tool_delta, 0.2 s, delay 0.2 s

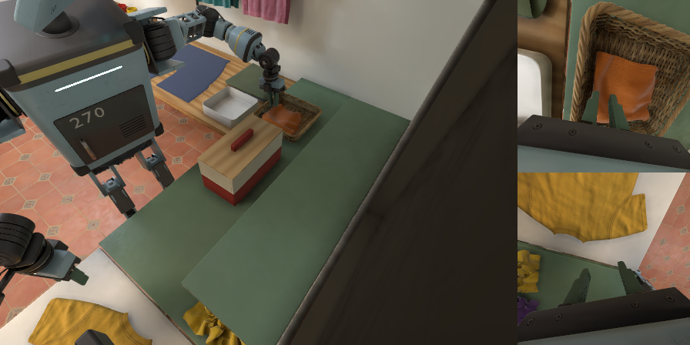R -434 632 193, 0 100 0, -99 0 14, 50. L 81 744 1031, 15 98 -12, 78 -19 -59, 18. Base. Camera 817, 1 78 63, 100 -1 0

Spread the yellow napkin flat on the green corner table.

R500500500 L500526443510500500505 B500500500
